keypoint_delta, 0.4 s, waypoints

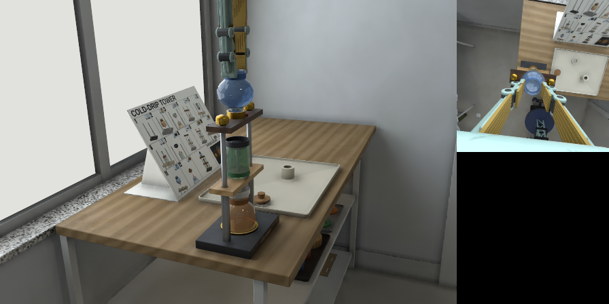R 9 127 1020, 0 100 0, 42 0 91, 47. Camera 546, -1 31 95, 100 3 0

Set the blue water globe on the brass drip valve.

R500508500494499486507499514
